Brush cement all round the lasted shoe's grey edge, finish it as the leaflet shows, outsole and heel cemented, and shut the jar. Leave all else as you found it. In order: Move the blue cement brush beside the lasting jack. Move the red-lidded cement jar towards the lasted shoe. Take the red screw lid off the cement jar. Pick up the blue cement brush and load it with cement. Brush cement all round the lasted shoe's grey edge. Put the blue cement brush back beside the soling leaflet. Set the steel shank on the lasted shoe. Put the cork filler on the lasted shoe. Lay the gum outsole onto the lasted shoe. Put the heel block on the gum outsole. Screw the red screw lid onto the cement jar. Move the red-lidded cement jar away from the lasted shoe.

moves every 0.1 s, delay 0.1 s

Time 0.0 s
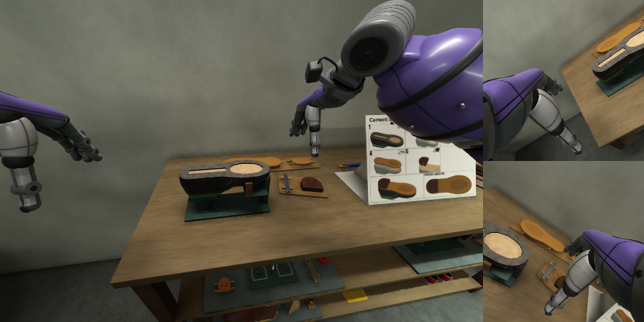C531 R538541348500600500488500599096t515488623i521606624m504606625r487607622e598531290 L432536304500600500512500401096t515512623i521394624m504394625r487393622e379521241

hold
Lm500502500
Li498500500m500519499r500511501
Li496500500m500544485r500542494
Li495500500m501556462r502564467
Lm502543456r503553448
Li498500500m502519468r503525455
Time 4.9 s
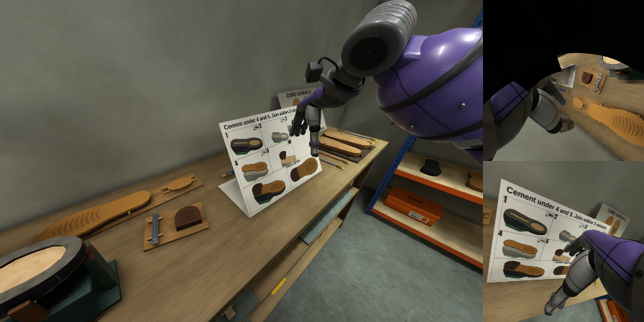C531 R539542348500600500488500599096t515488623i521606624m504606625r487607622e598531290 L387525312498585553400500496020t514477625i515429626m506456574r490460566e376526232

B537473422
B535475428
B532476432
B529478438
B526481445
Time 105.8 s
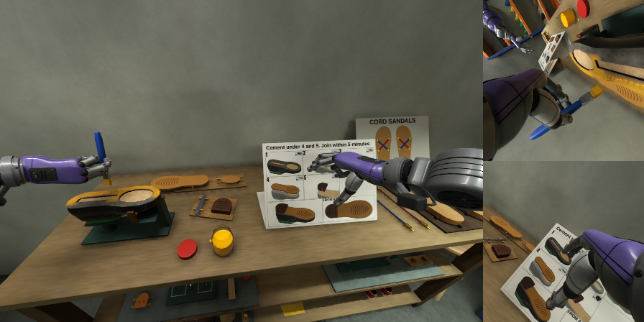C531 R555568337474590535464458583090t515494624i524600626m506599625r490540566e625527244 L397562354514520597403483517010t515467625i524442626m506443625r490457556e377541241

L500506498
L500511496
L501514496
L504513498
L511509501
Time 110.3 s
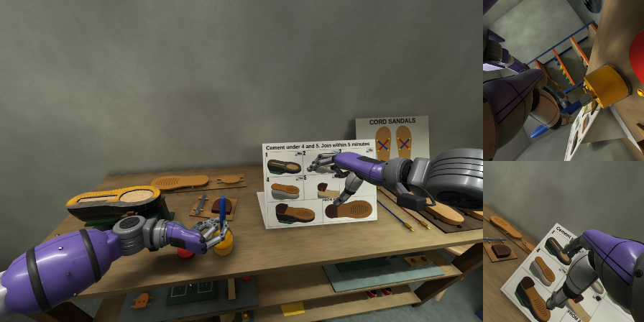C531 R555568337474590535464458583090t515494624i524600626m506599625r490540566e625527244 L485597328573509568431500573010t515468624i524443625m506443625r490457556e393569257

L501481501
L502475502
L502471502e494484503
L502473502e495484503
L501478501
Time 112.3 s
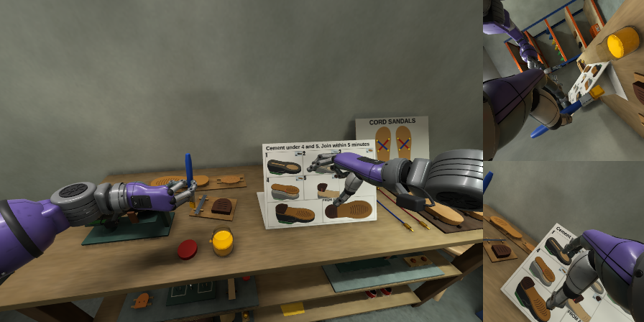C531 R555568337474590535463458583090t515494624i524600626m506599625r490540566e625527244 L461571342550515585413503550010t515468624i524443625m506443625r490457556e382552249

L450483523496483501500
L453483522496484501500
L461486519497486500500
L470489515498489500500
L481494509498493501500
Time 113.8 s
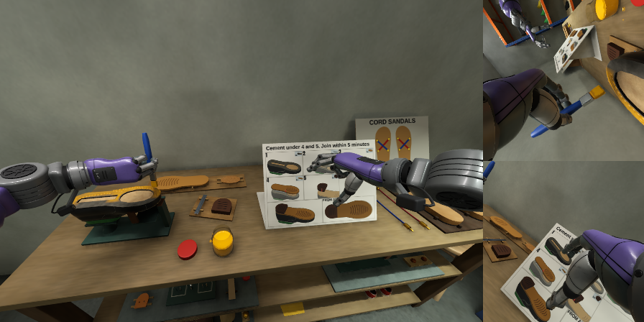C531 R555568337474590535463458583090t515494624i524600626m506599625r490540566e625527244 L431564355518523596402505518010t515468624i525443625m506443625r490457556e379546244

L500509492
L500505488
L499502486
L493501484
L487501483t505479493
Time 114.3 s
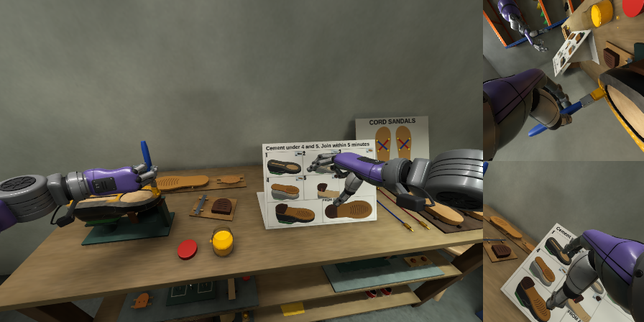C531 R555568337474590535464458583090t515494624i524600626m506599625r490540566e625527244 L431568351518522596402505518009t514468624i525443625m506443625r490457556e378547240

L480501483
L474500485
L470500490
L468500494
L468501498
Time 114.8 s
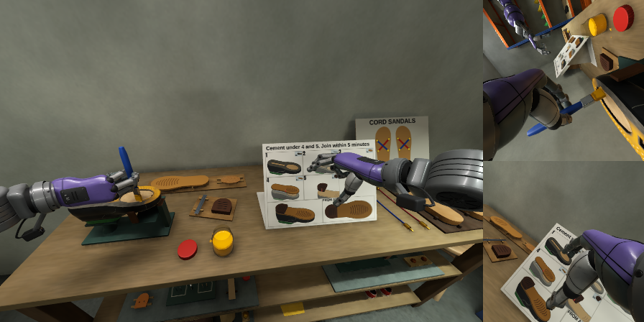C531 R555568337474590535464458583090t515494624i524600626m506599625r490540566e625527244 L420568343518522596402505518010t515468624i525443625m506443625r490457556e376544231

L468500501
L469500503e500497504
L469500504
L469499503
L470500500i496516493m500504498
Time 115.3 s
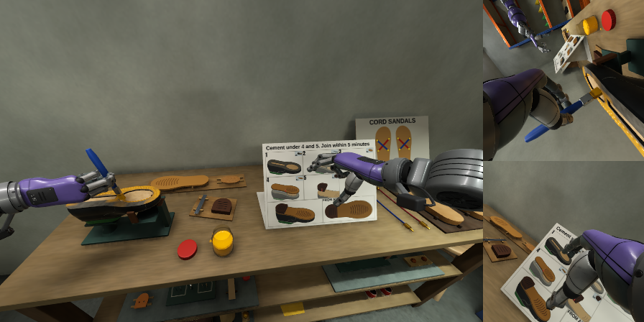C531 R555568337474590535464458583090t515494624i524600626m506599625r490540566e625527244 L403568343519522596402505518010t518468625i525442626m506445625r490457556e375543231

L468500498
L467501496t498479492m500503499
L468501496
L468500496i497514495m500506498
L468500498
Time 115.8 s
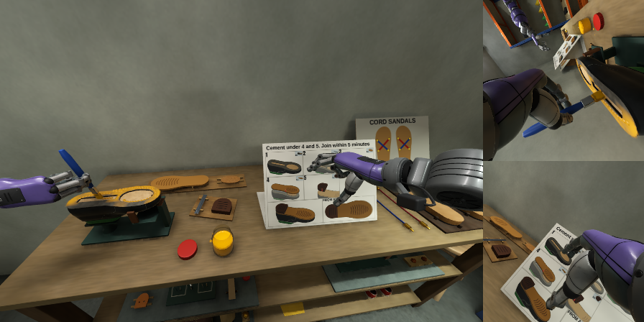C531 R555568337474590535463458583090t515494624i524600626m506599625r490540566e625527244 L387568342519522596402505518009t516467624i524443625m506443625r490457556e376544234

L470500502
L475500509t502480493i497514494m499508496
L481499515
L491496515500499502500
L500492511501500506500t498480493m500505498
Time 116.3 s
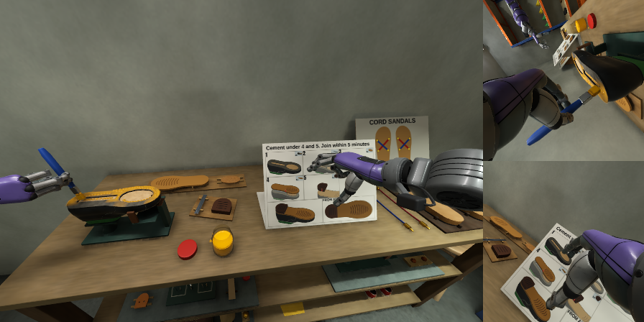C531 R555568337474590535464458583090t515494624i524600626m506599625r490540566e625527244 L373568344519523596402505518009t518467624i523441626m506444625r490457556e379546245

L510493504504503518500
L519496498506507531500
L524502494507509540500
L524508493508510541500
L519510494507509536500
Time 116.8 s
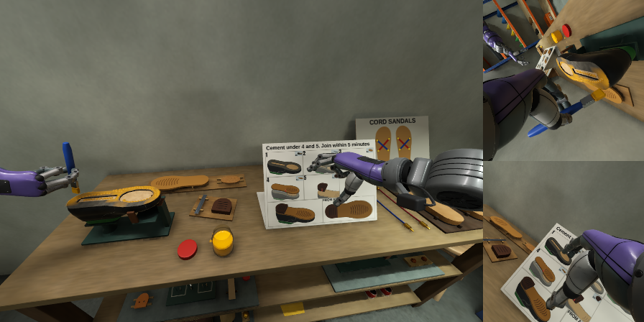C531 R555568337474590535463458583090t515494624i524600626m506599625r490540566e625527244 L379566346517523596409466525009t515467624i523443625m507443626r490457556e377541240

L514509495505507527500i498513495m499508497
L508505497503504515500
hold
hold
L500501500499500500500
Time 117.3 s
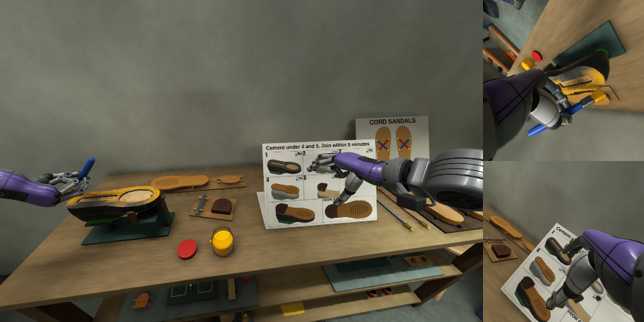C531 R555568337474590535464458583090t515494624i524600626m506599625r490540566e625527244 L385569344518522596434431528009t515467624i523443625m506443626r490457556e376539234

hold
hold
L500502500
L500505500
L500509499
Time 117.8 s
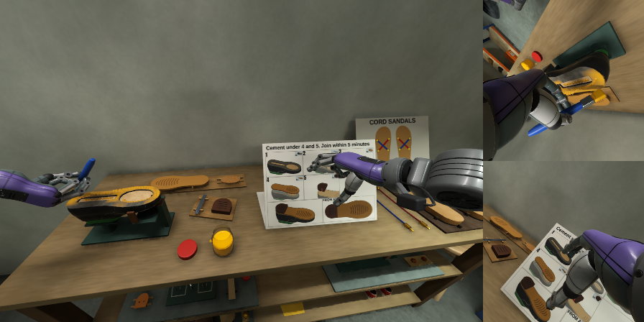C531 R555568337474590535463458583090t515494624i524600626m506599625r490540566e625527244 L385570344518522596434431529009t515467624i523443625m506443626r490457556e376539234

L500509498
L500507494
L502504490500500499500
L506502488i498512495m499509495
L511500488
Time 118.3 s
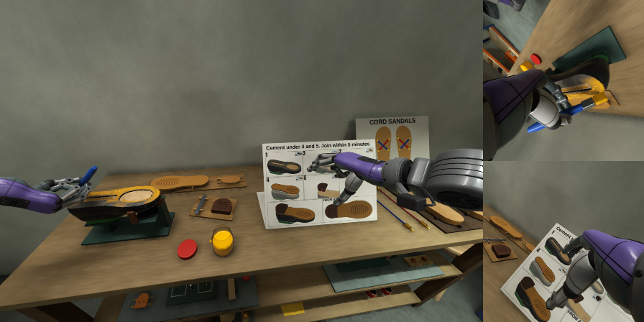C531 R555568337474590535463458583090t515494624i524600626m506599625r490540566e625527244 L385574342518522596433431529009t513467624i523444625m506442626r490457556e375539232

L518500491
L523500495
L525500500
L525500503
L526500504t504480493i499510496
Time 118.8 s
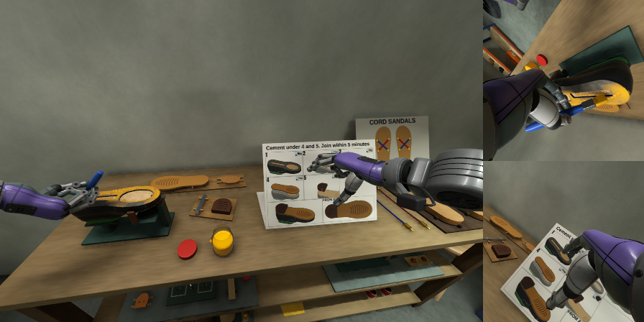C531 R555568337474590535464458583090t515494624i524600626m506599625r490540566e625527244 L395574338518522596433431529009t513467624i523444625m506442626r490457556e375538227

L527500503500501500500
L526500503e500496506
L526500503e501497507
L525499502
L526502500
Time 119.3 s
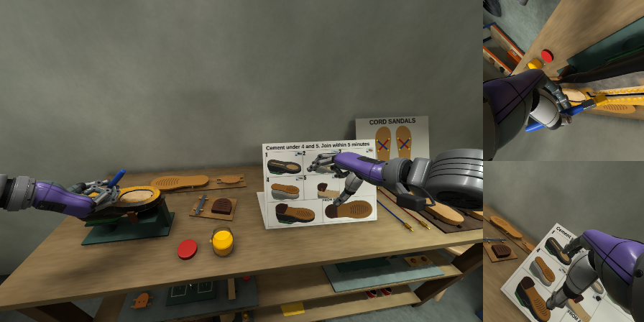C531 R555568337474590535463458583090t515494624i524600626m506599625r490540566e625527244 L408573340519522596433431529009t514467624i524444625m506442626r490457556e375538230

L526500499
L527500498
L527500497
L526500497
L525500499
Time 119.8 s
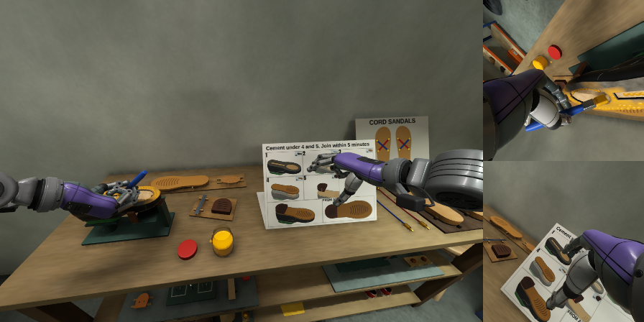C531 R555568337474590535464458583090t515494624i524600626m506599625r490540566e625527244 L422574340519522596433431529009t514467624i524445625m506442626r490457556e375539232

L525501501
L525501503
L524500504t505480493m500510495
L523500508
L522500511
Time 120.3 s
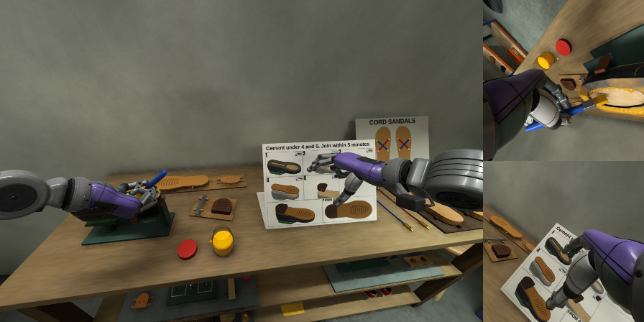C531 R555568337474590535463458583090t515494624i524600626m506599625r490540566e625527244 L435574340519522596433431529009t514467624i524445625m506442625r490457556e377540238

L519500515e506500521
L515500516
L510500517
L504500516
L500495513
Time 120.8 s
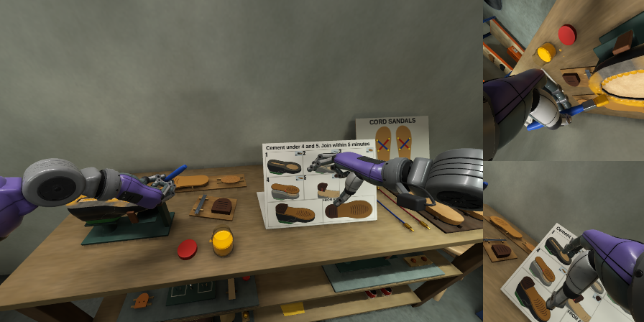C531 R555568337474590535464458583090t515494624i524600626m506599625r490540566e625527244 L444574348519522596434431529009t514467624i524445625m507442626r490457556e380540249

L499489508
L499485504
L499485501
L500491500
L500497500
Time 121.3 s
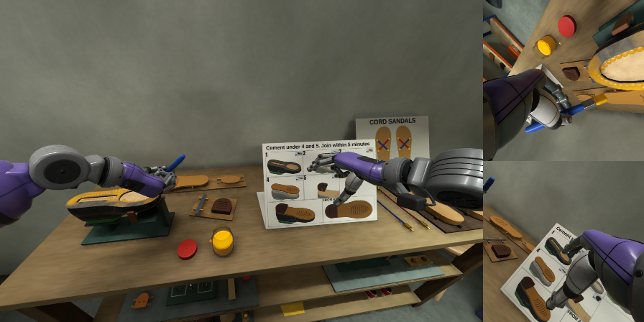C531 R555568337474590535464458583090t515494624i524600626m506599625r490540566e625527244 L444569352519522596433431529009t515467624i524444625m507442625r490457556e381539252

hold
hold
L503495500500499495500
L506489499500498488500
L511481498500497478500
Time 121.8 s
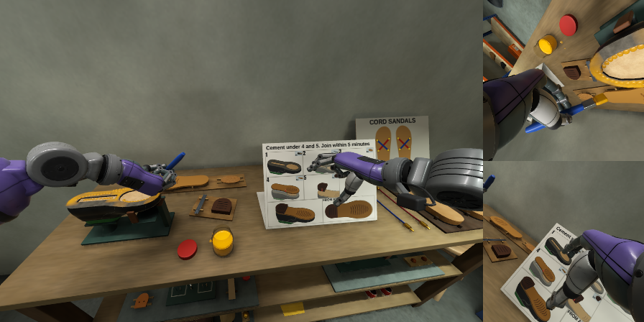C531 R555568337474590535464458583090t515494624i524600626m506599625r490540566e625527244 L444567352519522596432433529009t515467624i524444625m507443625r490457556e381539252

L513474497500496470500
L511467497499494463500
L505464498499492461500
L495462500498489459500
L485462503497486457500
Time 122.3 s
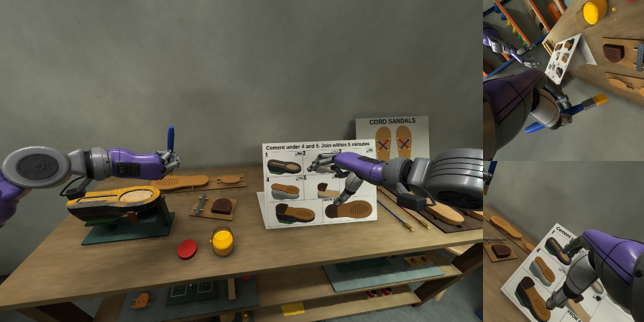C531 R555568337474590535463458583090t515494624i524600626m506599625r490540566e625527244 L449553351519513597404479521009t515467624i524444625m507443625r490457556e379543247

L473465504494482456500
L464472504492480457500
L457482503490479459500
L452493502487478460500
L450503499484477463500
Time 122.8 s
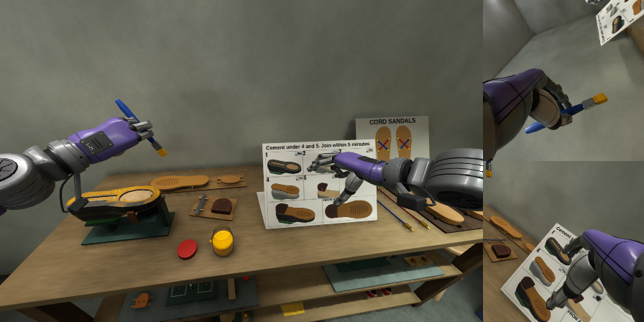C531 R555568337474590535463458583090t515494624i524600626m506599625r490540566e625527244 L434537352498519598416552488009t515468624i524444625m507443625r490457556e378548238

L453514495481478466500
L458523489478479469500
L464530484476481472500
L471539477471482472500
L477546469467483472500
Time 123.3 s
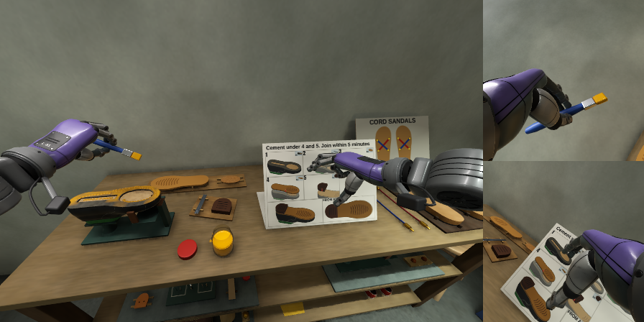C531 R555568337474590535464458583090t515494624i524600626m506599625r490540566e625527244 L410547348484558580471575441009t515468624i524444625m507443625r490457556e375541228

L488547461465486475500
L498547457465490478500
L506547455467494480500
L511548456469497483500
L511549463475499488500
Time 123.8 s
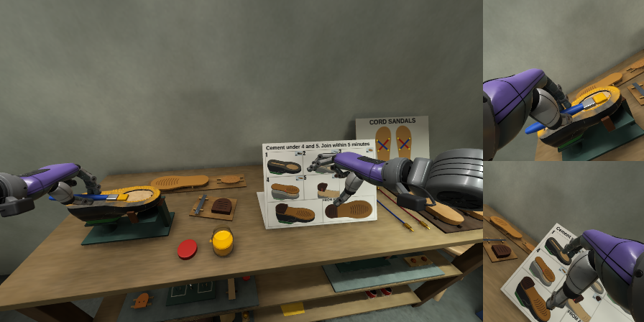C531 R555568337474590535464458583090t515494624i524600626m506599625r490540566e625527244 L405573326505595531513530406009t515468624i524444625m507443625r490457556e374536220

L510551472482500491500
L506553483490500495500
L503552493495500498500
L501551498
L501543500
